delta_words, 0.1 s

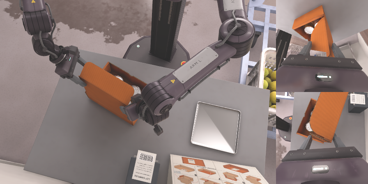R -227 900 421, 53 83 -19, -14 -13 -98, 70. L -41 902 300, -38 83 40, -84 -14 -52, 70. Base. Camera 1119, -2 93 36, 100 2 0

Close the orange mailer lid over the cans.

R right 3 down 4 away 5 ccw 1 close 9 L right 4 down 3 away 4 tipaway 0 close 9 B500500500
